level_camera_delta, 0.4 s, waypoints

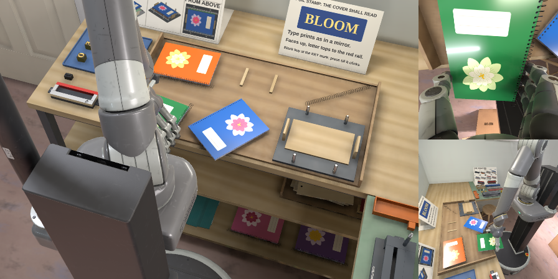R -199 1253 950, 1 100 0, 89 -1 -45, 151, tips 0 -89 176, 30 85 178, 0 85 179, -30 85 179. Base. Camera 1303, -1 81 59, 100 1 0

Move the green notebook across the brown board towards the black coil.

R499479499500500500486t500528507i500486503m500486504r500487503 B500500500
